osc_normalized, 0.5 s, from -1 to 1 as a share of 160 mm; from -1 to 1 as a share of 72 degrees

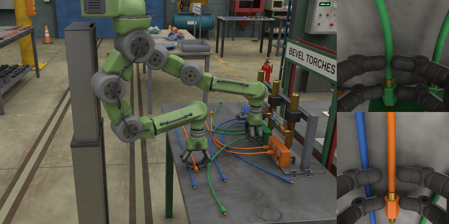R 330 -119 0, -1 -4 -100, 100 -2 -1, 13, tips 19 -18 129, 18 11 131, -18 14 131, -18 -17 131. L 641 56 39, 4 9 -100, 6 99 9, 3, tips 19 5 130, 18 -14 130, -18 -17 130, -18 10 129. Base. Camera 53 -1364 738, 12 93 -36, 99 -12 1

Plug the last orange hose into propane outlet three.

[0.005, 0.001, -0.009, -0.003, -0.002, 0.000, 0.90, 0.000, 0.000, 0.000, 0.000, -0.041, 0.001, 0.000, 0.000, 0.008, 0.000, 0.000, 0.000, -0.008, 0.001, 0.000, 0.000, 0.000, 0.000, 1.00, 0.000, 0.000, 0.000, 0.000, 0.000, 0.000, 0.000, 0.000, 0.000, 0.000, 0.000, 0.000, 0.000, 0.000, 0.000]
